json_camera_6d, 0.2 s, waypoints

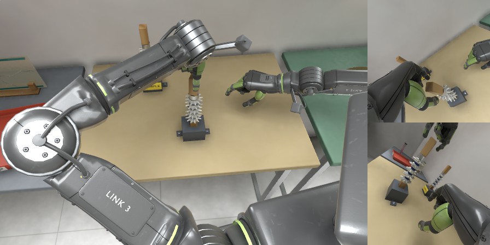R 178 -80 849, -46 39 79, -84 -48 -25, 37, tips 15 11 125, 15 83 125, 7 44 74, -9 40 66, -21 39 60. L 27 -120 687, 3 57 82, 11 81 -57, 32, tips 15 -15 125, 15 -79 126, 6 -43 69, -10 -40 63, -21 -40 56. Base. Camera 767, -2 -57 -82
{"right": {"position": [0.178, -0.080, 0.849], "rotation": [-0.282, 0.783, -0.554, -0.840, -0.481, -0.252], "gripper": 0.037, "thumb": [0.015, 0.011, 0.125], "index": [0.015, 0.083, 0.125], "middle": [0.007, 0.044, 0.074], "ring": [-0.009, 0.040, 0.066], "little": [-0.021, 0.039, 0.060]}, "left": {"position": [0.027, -0.120, 0.687], "rotation": [0.994, -0.104, 0.038, 0.107, 0.814, -0.571], "gripper": 0.032, "thumb": [0.015, -0.015, 0.125], "index": [0.015, -0.079, 0.126], "middle": [0.006, -0.043, 0.069], "ring": [-0.010, -0.040, 0.063], "little": [-0.021, -0.040, 0.056]}, "base": [0.000, 0.000, 0.000]}

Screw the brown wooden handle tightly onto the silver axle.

{"right": {"position": [0.178, -0.080, 0.849], "rotation": [-0.283, 0.783, -0.554, -0.841, -0.481, -0.249], "gripper": 0.038, "thumb": [0.015, 0.011, 0.125], "index": [0.015, 0.083, 0.125], "middle": [0.007, 0.044, 0.074], "ring": [-0.010, 0.040, 0.064], "little": [-0.021, 0.039, 0.060]}, "left": {"position": [0.014, -0.142, 0.651], "rotation": [0.992, -0.118, 0.052, 0.126, 0.812, -0.570], "gripper": 0.037, "thumb": [0.014, -0.010, 0.124], "index": [0.015, -0.081, 0.126], "middle": [0.006, -0.044, 0.073], "ring": [-0.010, -0.041, 0.066], "little": [-0.021, -0.039, 0.059]}, "base": [0.000, 0.000, -0.001]}
